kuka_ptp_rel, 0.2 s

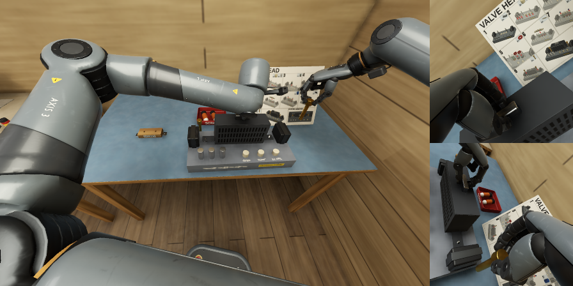R joints 78 72 -61 83 115 -68 -32, 656 -249 1060, 0 0 -100, 51 86 0, 15, tips 16 33 123, 25 63 124, 6 65 124, -14 43 56. L joints 98 45 -89 108 64 -79 102, 601 -11 1002, 0 -3 -100, -97 -23 1, 10, tips 17 -33 123, 25 -59 125, 6 -59 124, -14 -43 57. Torso joints 605. Camera 128 14 1357, 65 12 -75, 19 -98 0

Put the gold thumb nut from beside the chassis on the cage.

R: PTP_REL {A1 0.38, A2 0.13, A3 -0.65, A4 -0.02, A5 0.36, A6 0.27, A7 -0.17}
R: GRIP(0.0)
L: PTP_REL {A1 -0.22, A2 -0.29, A3 -0.20, A4 -0.13, A5 -0.33, A6 0.14, A7 0.25}
L: GRIP(0.0)
